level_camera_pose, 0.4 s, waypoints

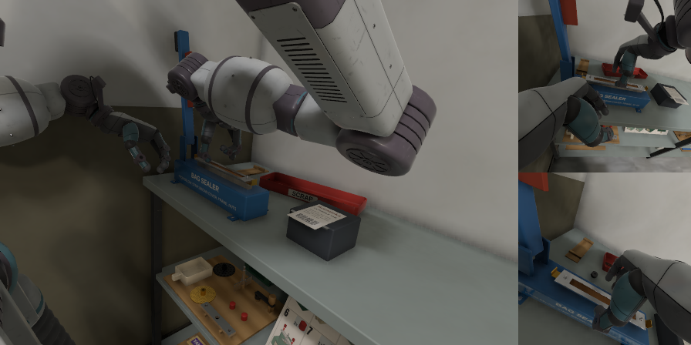R -90 214 815, -1 100 6, 72 -3 69, 41, tips 25 18 143, 25 103 148, 7 56 110. L -255 228 737, 53 70 -47, -58 -11 -81, 30, tips 21 -33 153, 30 -83 155, 6 -83 155. Base. Camera 334, 3 29 96, 99 -10 0
R477553454499600506572497569041t500500500i500500500m500500500 L436557434553570453442489419030t500500500i500500500m500500500 B500500500

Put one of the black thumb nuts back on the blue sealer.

R477553454499600506572497569119t497470509i509526506m502574544 L436557434553570453442489419031
